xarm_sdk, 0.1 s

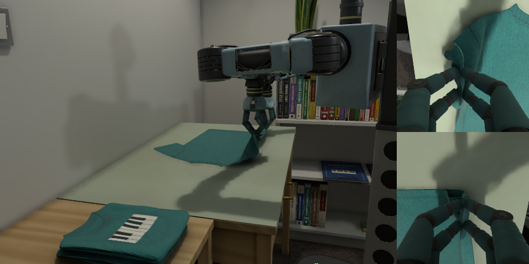R 449 -288 50, 0 0 -100, -98 -21 0, 0, tips 19 -7 131, 19 9 132, -19 8 133, -19 -8 132. L 353 23 101, -1 0 -100, 93 36 -1, 0, tips 19 3 130, 19 -13 130, -19 -11 131, -19 4 131. Base. Camera -179 1128 413, 56 -79 -25, -82 -57 -3
right.set_servo_cartesian([448.9, -287.8, 49.8, 179.8, 0.2, -78.1])
right.set_gripper_position(0)
right.move_thumb(18.5, -6.9, 131.2)
right.move_index(18.6, 9.2, 132.1)
right.move_middle(-18.6, 7.9, 132.5)
right.move_ring(-18.6, -8.1, 131.9)
left.set_servo_cartesian([352.7, 23.3, 101.5, -179.6, -0.1, 110.8])
left.set_gripper_position(0)
left.move_thumb(19.0, 3.1, 130.2)
left.move_index(18.6, -12.6, 130.4)
left.move_middle(-18.6, -11.4, 130.9)
left.move_ring(-18.6, 4.3, 131.2)
base.move(0.0, 0.0, 0.0)

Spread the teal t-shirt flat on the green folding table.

right.set_servo_cartesian([460.8, -285.7, 56.9, 180.0, 0.1, -78.1])
right.move_thumb(18.5, 21.8, 112.3)
right.move_index(18.6, -31.6, 100.2)
right.move_middle(-18.6, -33.8, 98.7)
right.move_ring(-18.6, 31.6, 100.3)
left.set_servo_cartesian([386.7, 31.0, 118.6, -180.0, 0.1, 103.5])
left.set_gripper_position(1)
left.move_thumb(18.5, -21.8, 112.6)
left.move_index(18.6, 26.1, 103.5)
left.move_middle(-18.6, 27.6, 102.9)
left.move_ring(-18.6, -34.2, 99.3)
base.move(0.0, 0.1, 0.0)
